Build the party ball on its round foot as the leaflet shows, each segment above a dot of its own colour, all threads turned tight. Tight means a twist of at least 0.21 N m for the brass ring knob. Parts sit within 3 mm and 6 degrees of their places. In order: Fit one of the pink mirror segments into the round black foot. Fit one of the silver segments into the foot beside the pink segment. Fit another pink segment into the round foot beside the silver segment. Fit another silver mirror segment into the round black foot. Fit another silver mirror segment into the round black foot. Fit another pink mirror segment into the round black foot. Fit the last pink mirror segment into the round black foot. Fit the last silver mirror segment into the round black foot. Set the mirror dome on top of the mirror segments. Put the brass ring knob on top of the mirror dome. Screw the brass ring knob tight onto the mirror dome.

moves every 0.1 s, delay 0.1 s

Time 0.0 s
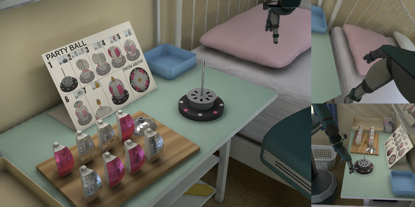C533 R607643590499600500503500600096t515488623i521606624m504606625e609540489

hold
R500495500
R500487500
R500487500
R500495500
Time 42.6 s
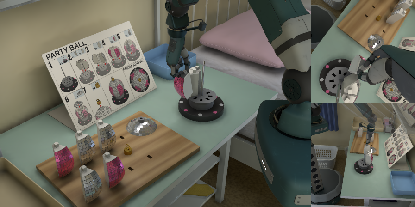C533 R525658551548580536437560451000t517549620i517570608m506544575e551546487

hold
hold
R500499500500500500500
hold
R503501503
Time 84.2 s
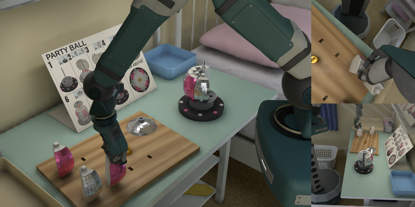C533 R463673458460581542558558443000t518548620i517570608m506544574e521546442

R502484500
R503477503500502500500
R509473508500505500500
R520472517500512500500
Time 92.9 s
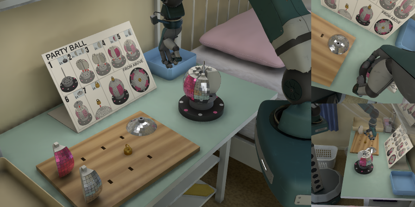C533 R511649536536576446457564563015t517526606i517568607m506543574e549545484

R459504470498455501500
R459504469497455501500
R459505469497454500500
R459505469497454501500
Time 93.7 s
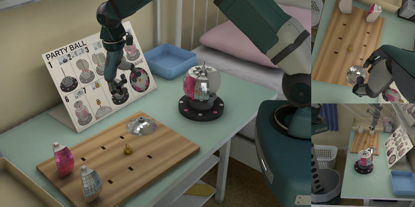C533 R477653512562576518431564466015t517525607i517568607m506544574e526552472

R459504468496454501500
R459505468495455501500
R459505469495455500500
R459505469495454500500
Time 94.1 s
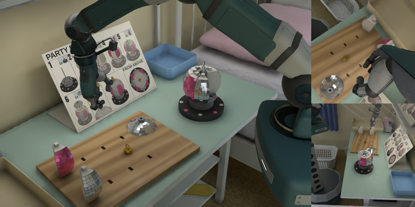C533 R458655500538579549469560427015t517525607i517568607m506544574e516559464

R459505468495454501500
R459505468494455501500
R459505468494455500500
R461508469494456500500
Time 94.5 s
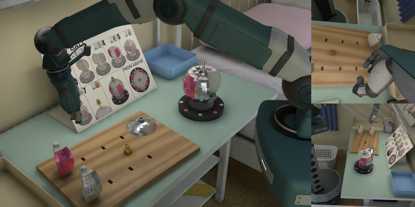C533 R438658486501583556523554419015t517525607i517568607m506544574e508568456

R468517475495463501500
R476525481496473501500
R486527490498484500500
R494523496499494500500
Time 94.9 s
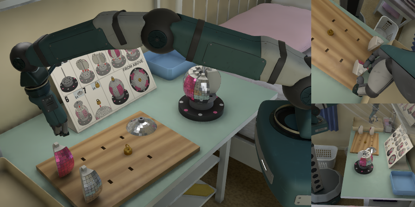C533 R423664475474587542562548439015t517525607i517568607m506544574e501583451

R499513500
R500504500500500501500
hold
R500500500
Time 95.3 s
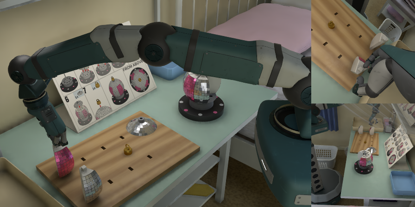C533 R422671474472587540566548442015t517525607i517568607m506544574e499588450

Rt502504503
Rt501513504
hold
Rt501515502
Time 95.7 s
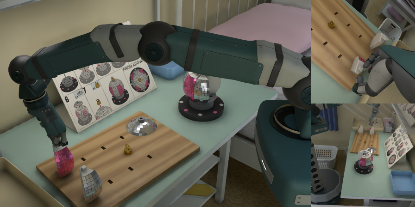C533 R422671473471587540566548442012t518529609i517568607m506544574e499588450

Rt501514500
Rt500510501
Rt500506502
Rt499501503
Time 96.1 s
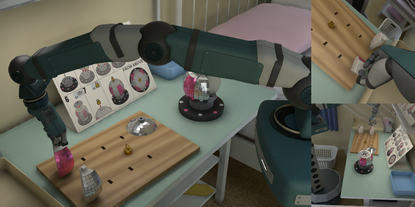C533 R422671474471587540566548442000t518546611i517568607m506544574e499588450

Rt499499504
Rt499498504
Rt499498504
Rt500498503
Rt500498503
Rt500498502
R500502500t499498502
R500505500t499498502
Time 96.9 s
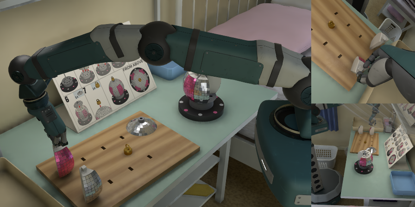C533 R422671474471587540566548442000t517543620i517568607m506544574e499588450

R500507499t499498502
R500507499
R501506499t500498501
R501506500t500498501
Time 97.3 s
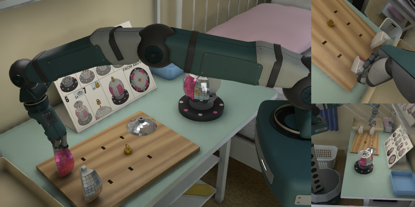C533 R422674473471587540566548442000t516541622i517568607m506544574e499590450

R500506500
R500506500
Rt500499501
hold
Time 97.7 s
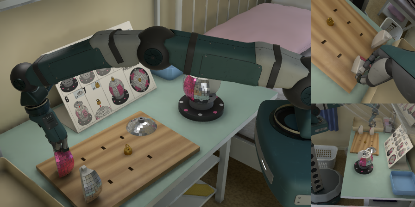C533 R422676473472587540566548442001t516540623i517568607m506544574e499591450

hold
Rt500486501
Rt499500500
Rt502514496
Rt502519495
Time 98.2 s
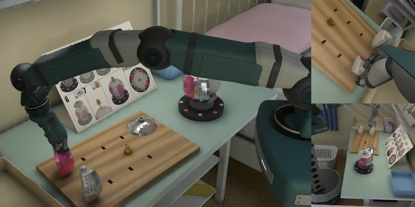C533 R422676473471587540566548442009t516532624i517568607m506544574e499591450

Rt502514496
hold
Rt501510495
Rt502510496
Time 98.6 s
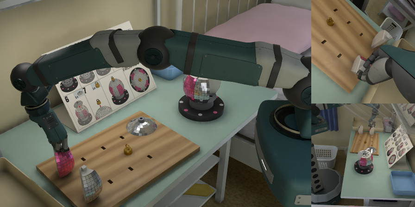C533 R422676473471587540566548442000t517548621i517569608m506544574e499591450

hold
Rt502509496
Rt501507497
Rt501505497
hold
R500499500
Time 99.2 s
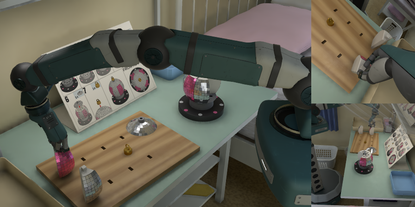C533 R422676473471587540566548442000t517549620i517571608m506544574e499591450

R500497500
R501497499500500502500
R503497497501500504500
R505497495501500505500
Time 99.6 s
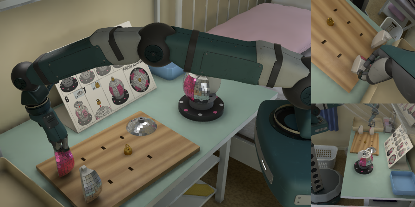C533 R422675473470587540565549442000t517549620i517571608m506544574e499589450

R505496495501500506500
R505497495501500506500
R505497495501500506500
R505497495501500506500
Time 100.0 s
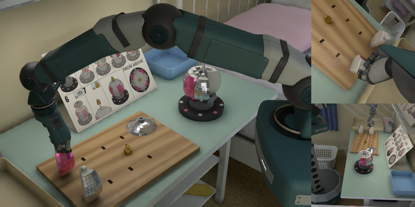C533 R424674471463583542560556443000t517549620i517571608m506544574e502578449

R505495496501500505500
R504491498
R502485500500500501500
R503478502500501501500
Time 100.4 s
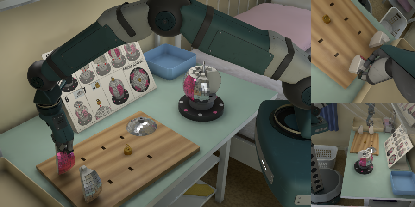C533 R426671469458580543557560443000t517549620i517571608m506544574e505570447

R509473504500505500500
R521471510500513500500
R531475516500522499500
R538482521500534499500
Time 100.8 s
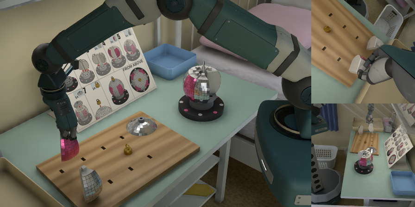C533 R432660473463580548548561437000t517549620i517571608m506544574e510561448

R540489522500545499500
R540495521500550500500
R539498520500551500500
R538500520500552499500
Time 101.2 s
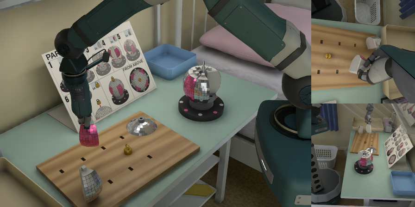C533 R450656482499580560500560420000t517549620i517571608m506544574e518551452

R538500520500552499500
R538500519500551499500
R539499519500552500500
R538499518500552500500
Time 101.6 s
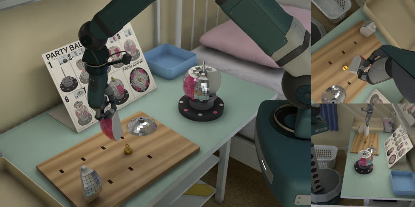C533 R468656490542580543445560442000t517549620i517571608m506544574e525546457

R538500518500552500500
R538500518500552500500
R538499518500551500500
R538499517500551500500
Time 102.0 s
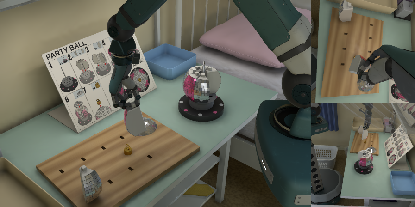C533 R486656496560580502420560497000t517549620i517571608m506544574e534540463

R538499517500552500500
R537499517500551500500
R537500517500551500500
R537500517500551500500
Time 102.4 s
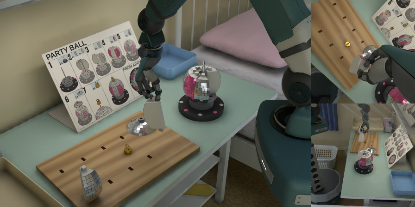C533 R501655501545580460440560553000t517549620i517571608m506544574e544536466

R537500517500552500500
R536500517500551500500
R536500517500551499500
R535499518500551500500
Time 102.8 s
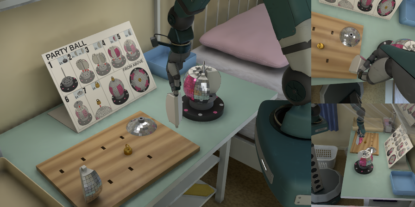C533 R515655508505580440494560580000t517549620i517571608m506544574e554532468

R535499518500552500500
R536500518500552500500
R535500518500551500500
R535500519500551500500
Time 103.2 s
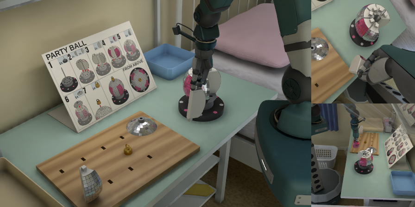C533 R529655516462580454551560562000t517549620i517571608m506544574e563529469

R535500519500551500500
R535500519500551500500
R534500520500551500500
R533500522500552500500
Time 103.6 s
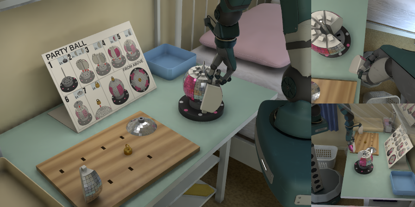C533 R544655526440580493579560510000t517549620i517571608m506544574e569528469

R528501524500552500500
R517503529500550500500
R505505532500546500500
R496506528500534500500
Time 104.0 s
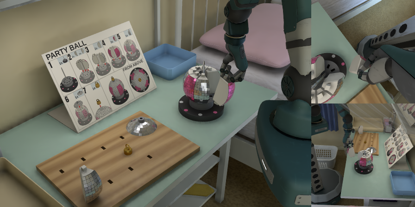C533 R554656538451580535565560453000t517549620i517571608m506544574e572530473

R491505520500521500500
R493502511500510500500
hold
hold
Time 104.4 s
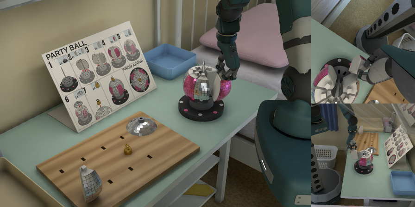C533 R552658546463580547550560437000t517549620i517571608m506544574e570534479

hold
R497502507500499500500
R493505515500498500500
R491506517500498500500
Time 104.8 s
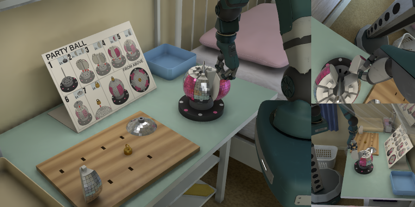C533 R551658548462580547550560438000t517549620i517571608m506544574e569534480

R491505514
R494505508
R497505504
R500506501
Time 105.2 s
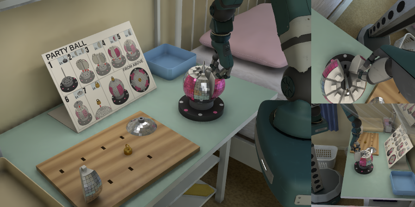C533 R548661553462580546551560438000t517549620i517571608m506544574e567538485

R500505500
hold
R500501500
hold
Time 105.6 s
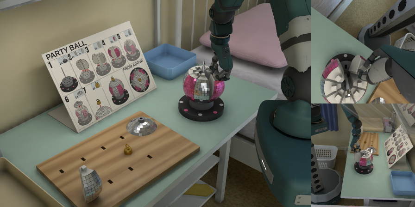C533 R548662554462580546551560439000t517549620i517571608m506544574e567539486

hold
R497501502
R494502504
R492503506
R493502507
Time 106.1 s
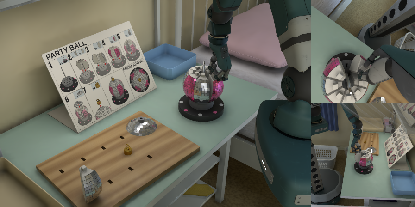C533 R546663555462580546551560438000t517549620i517571608m506544574e566540487

R494502507
R494502507
hold
R499500502
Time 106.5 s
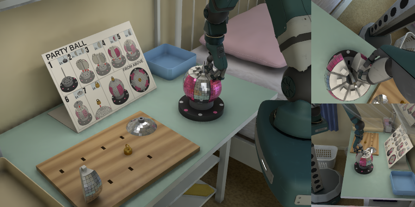C533 R544664558462580546551560438000t518549620i517571608m506544574e565542489

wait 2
Rt501497501i501500500
Rt501493503i501500500
Rt500489504i500501500
Rt504491503i499500500
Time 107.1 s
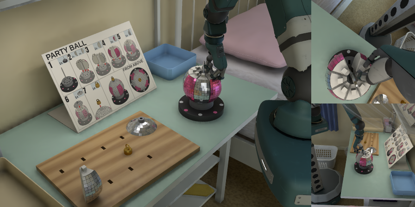C533 R544664558462580546551560438000t518545622i518571608m506544574e565542489

Rt502498501
Rt502503499
hold
Rt500503499
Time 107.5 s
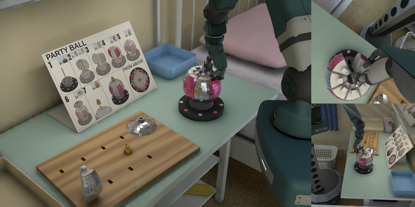C533 R544664558462580546551560438001t521541623i517571608m506544574e565542489

hold
hold
R500489500t498483499i500498500
R500478500t497477491
R499472499500499500500t495476484
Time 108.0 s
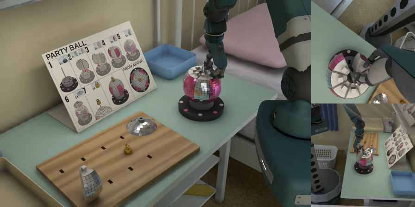C533 R544661558462580546551560438005t520537622i517570608m506544574e565541488

R497473498500496500500t496483486
R492481492499485500500t498495491
R486490484499473500500t500504497
R480497476499461500500t500504499
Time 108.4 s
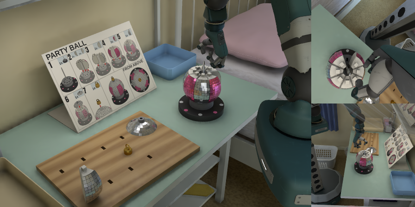C533 R541651555455580540560560447022t516519607i517569608m506544574e566537482

R475502471499453500500t500503500
R474503469498449500500i500498500
R474504469498448500500t501505499i501494498m500500498
R474504469498448501500t500502499i500498499m500500501
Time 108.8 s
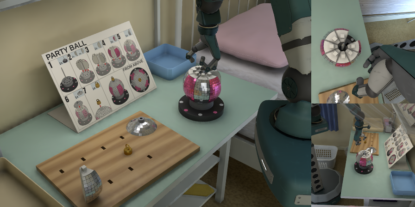C533 R530652541441580500580559496017t516523606i517568608m506544574e564534478

R474504469498448501500t501501500i500502500m500500501
R474503469498448501500
R474503470498448501500
R474504470498448501500
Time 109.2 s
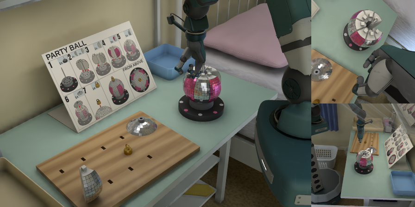C533 R519654526457579457561561551015t517525606i517568607m506543574e559534475

R474504470497448501500
R474504470497448501500
R474504471497448501500
R473504471497448502500
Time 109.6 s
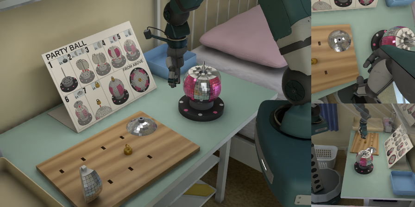C533 R509655512499577436508564576016t518525606i517569607m506543575e552535473

R474504471497448501500
R473504471497449501500
R473504471497449501500
R473504471496448501500
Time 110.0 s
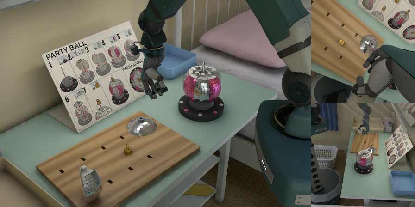C533 R499657500544574449453567557016t518525606i517569607m506543575e543538470

R473504471496448501500
R472504471496449501500
R472504471496449502500
R473504471496449501500
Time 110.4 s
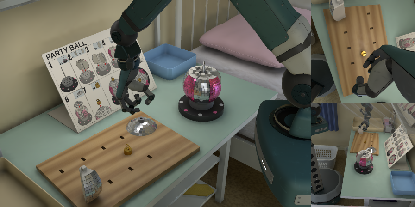C533 R488659489567573490427568504016t518525606i517569607m506544575e533542464

R473504471495449501500
R472504470495449501500
R472504470495449500500
R473504470494449500500
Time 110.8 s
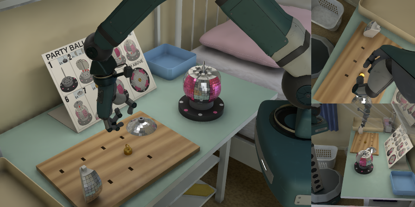C533 R475660477557575534445565448016t518525606i517569607m506543575e525545456

R473504470494449500500
R472504470494449501500
R472504469494449500500
R473504469493448500500
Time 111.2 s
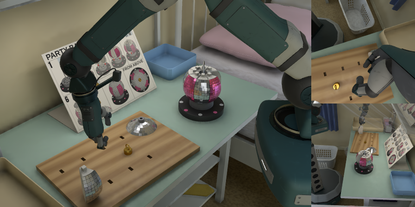C533 R462662465520579557498559419016t518525606i517569607m506543575e518549447

R473505470493449500500
R475508472493453499500
R477511475494459499500
R485516483496472500500
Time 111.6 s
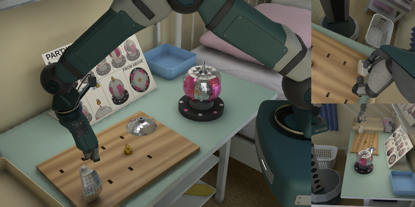C533 R449665452481585549554551433016t518525606i517569607m506544575e513554439

R493518492498486501500
R498512498499495500500
hold
hold
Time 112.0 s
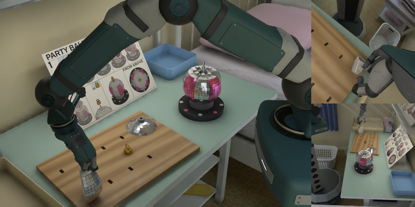C533 R446671448472587542566549443016t518525606i517569607m506544575e510559437

R500499501500500501500
hold
R500500500
Rt501504503
Rt501513504
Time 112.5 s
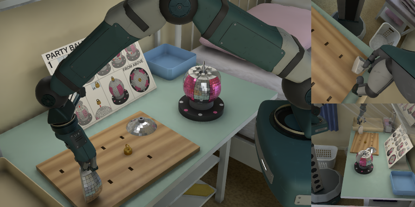C533 R446671448472586542566549443016t518525606i517569607m506544575e510559437

Rt501513503
Rt501515502
Rt501514500
Rt500510501
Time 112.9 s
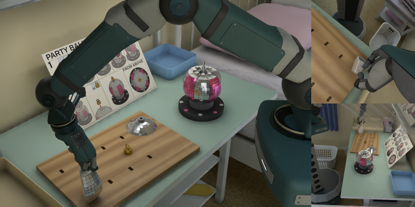C533 R446671448472586542566549443003t519538610i517569607m506544575e510559437

Rt499506502
Rt499501503
Rt499499504
Rt499498504
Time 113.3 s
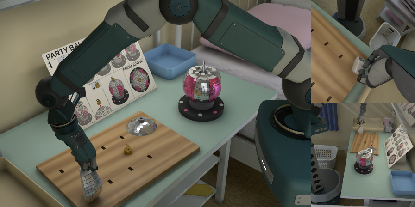C533 R446671448472586542566549443000t517545617i517569607m506544575e510559437

Rt499498504
Rt499498503
Rt500498503
Rt500498503
R501502500
R501505500t499498502
R500506500t499498502
R500506499
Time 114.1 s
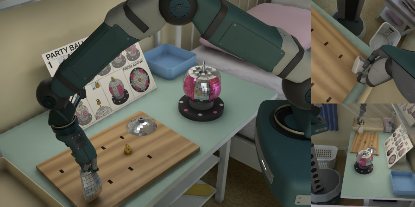C533 R446672448472586542566549443000t517542621i517569607m506544575e510559437

R500506499t500498501
R500506500t500498501
R500506501
R500505500
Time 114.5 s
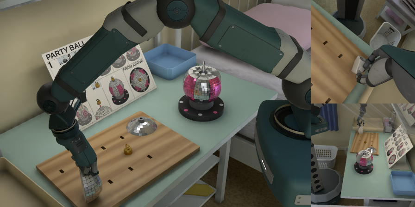C533 R446675448472586542566549443001t516540622i517569607m506543575e509561437

R500503500
hold
hold
Rt500483502
Rt499491502
